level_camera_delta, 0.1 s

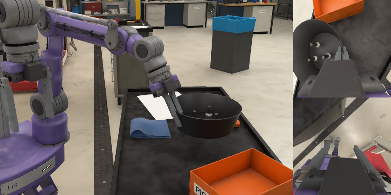R -260 285 625, 0 100 0, -59 0 -81, 80. L 99 389 823, 40 88 -25, -86 26 -44, 2. Camera 1448, 0 35 94, 100 1 0

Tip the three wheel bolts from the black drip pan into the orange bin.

R500500500 L500487500500500499498
